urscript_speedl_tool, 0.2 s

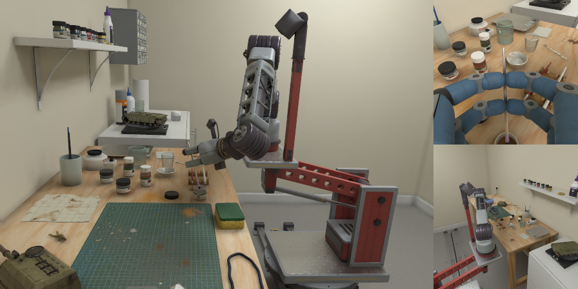R -63 300 987, -62 41 67, 73 0 68, 0, tips 18 -8 130, 18 6 131, -18 7 131, -18 -8 131. Base. Camera 420, 1 25 97, 100 -5 0

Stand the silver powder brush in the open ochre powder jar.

speedl(in_tool([-0.072, -0.001, -0.001, 0.00, 0.00, 0.00]), a=5)
rq_move(255)
set_thumb([0.000, 0.000, 0.000])
set_index([0.000, 0.000, 0.000])
set_middle([0.000, 0.000, 0.000])
set_ring([0.000, 0.000, 0.000])
set_base([0.000, 0.000, 0.00])
